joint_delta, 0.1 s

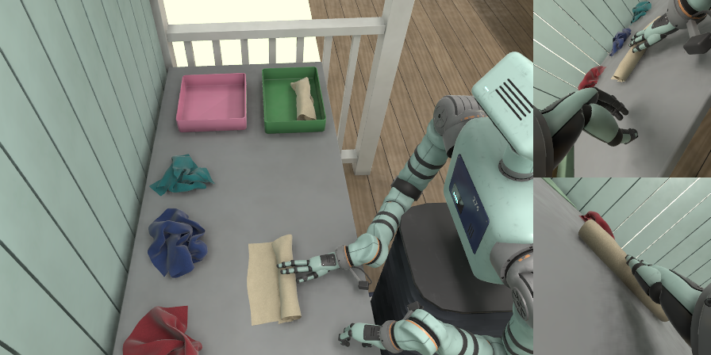R joints 16 7 -50 104 -23 -77 82, 445 4 -14, 49 1 -87, 87 4 49, 27, tips 47 87 62, 23 123 78, 4 131 81. L joints -9 2 -3 144 44 -104 22, 338 201 37, 8 -2 -100, -96 26 -9, 27, tips 13 -20 104, 18 -59 106, 3 -60 105. Torso joints 237. Base. Camera 542 549 1067, 0 -65 -76, -100 2 -2

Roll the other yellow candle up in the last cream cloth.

R522498513476516510496497t500500500i500495506m500499502 L502499500499500497502501i500500500m500500500 B500500500
